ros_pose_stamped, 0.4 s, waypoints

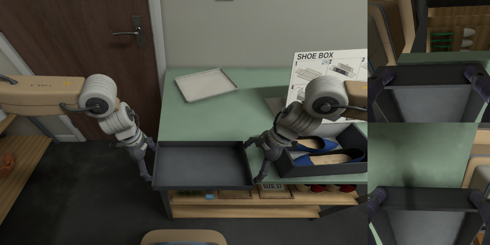R 368 -231 835, -1 23 -97, -100 0 1, 115, tips 0 -66 146, 0 65 147. L 367 109 835, -1 -23 -97, 100 0 -1, 95, tips 0 56 146, 0 -55 146. Base. Head 0 50. Camera 98 -1 1374, 64 0 -77, 0 -100 0
right_pose: {position: {x: 0.3681, y: -0.2307, z: 0.8348}, orientation: {x: -0.702, y: 0.703, z: 0.085, w: 0.078}}
right_gripper: {position: 0.1150}
right_thumb: {thumb_x: 0.0000, thumb_y: -0.0664, thumb_z: 0.1459}
right_index: {index_x: 0.0000, index_y: 0.0652, index_z: 0.1466}
left_pose: {position: {x: 0.3670, y: 0.1093, z: 0.8353}, orientation: {x: 0.701, y: 0.704, z: -0.087, w: 0.077}}
left_gripper: {position: 0.0949}
left_thumb: {thumb_x: 0.0000, thumb_y: 0.0561, thumb_z: 0.1462}
left_index: {index_x: 0.0000, index_y: -0.0554, index_z: 0.1464}
base: {forward: 0.0000, left: 0.0000, turn_left: 0.000}
head: {pan: 0.001, tilt: 0.871}

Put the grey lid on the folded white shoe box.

right_pose: {position: {x: 0.3686, y: -0.2262, z: 0.8442}, orientation: {x: -0.700, y: 0.700, z: 0.105, w: 0.097}}
right_thumb: {thumb_x: 0.0000, thumb_y: -0.0659, thumb_z: 0.1465}
right_index: {index_x: 0.0000, index_y: 0.0655, index_z: 0.1466}
left_pose: {position: {x: 0.3676, y: 0.1051, z: 0.8444}, orientation: {x: 0.701, y: 0.698, z: -0.107, w: 0.098}}
left_gripper: {position: 0.0948}
left_thumb: {thumb_x: 0.0000, thumb_y: 0.0568, thumb_z: 0.1458}
left_index: {index_x: 0.0000, index_y: -0.0552, index_z: 0.1468}
base: {forward: 0.0001, left: 0.0000, turn_left: 0.000}
